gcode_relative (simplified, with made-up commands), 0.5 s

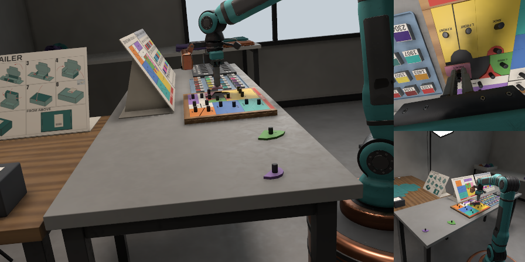R 613 -205 63, 0 0 -100, -29 96 0, 11. Camera 378 1248 331, 21 -93 -30, -98 -19 -9

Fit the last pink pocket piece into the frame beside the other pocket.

G91 G1 X1.2 Y0.5 Z-11.3 A0.0 B0.0 C0.0 S7.8
